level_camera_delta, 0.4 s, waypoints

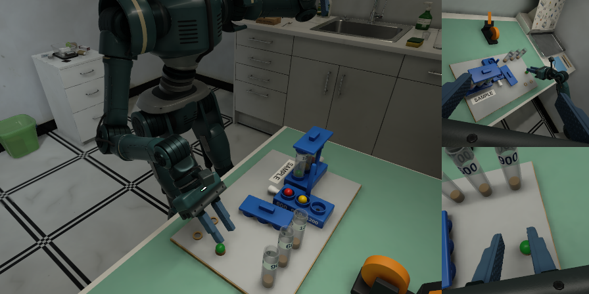R 2 524 444, 52 75 -40, -61 0 -79, 31. L 235 138 909, -8 51 -85, -92 -36 -13, 110. Base. Camera 597, 0 56 83, 100 1 0

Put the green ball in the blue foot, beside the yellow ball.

R491508494500501500500 L500500500 B500500500
